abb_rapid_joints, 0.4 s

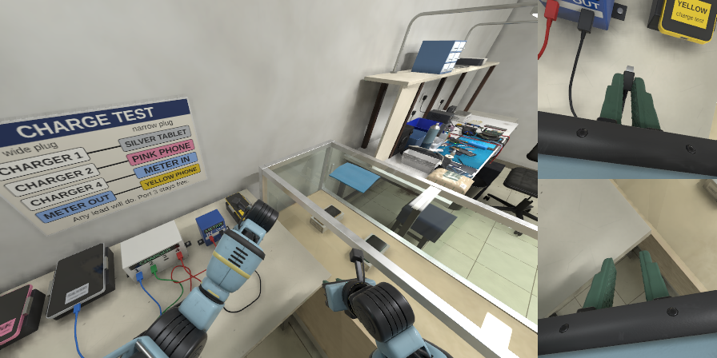R joints 1 13 -19 137 1 -90 16, 353 -179 85, 58 9 -81, 15 -99 0, 29. L joints 40 -9 -30 81 -21 -100 63, 533 85 81, 41 31 -86, 61 -80 0, 11. Torso joints 512. Base. Camera 106 0 633, 81 0 -59, 0 -100 0
T_ROB_R: MoveAbsJ [0.5,13.1,-19.2,136.6,0.5,-89.9,15.6], vmax, fine, tool0;
T_ROB_R: g_MoveTo 28.7;
T_ROB_L: MoveAbsJ [40.2,-9.5,-30.5,80.6,-20.9,-100.0,62.9], vmax, fine, tool0;
T_ROB_L: g_MoveTo 11.2;
Set_torso [512.4];
Set_base [0.0,0.0,0.0];

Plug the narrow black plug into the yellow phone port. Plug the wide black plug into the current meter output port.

T_ROB_L: MoveAbsJ [46.6,-11.1,-28.5,69.0,-19.5,-93.8,62.6], vmax, fine, tool0;
T_ROB_L: g_MoveTo 0.0;
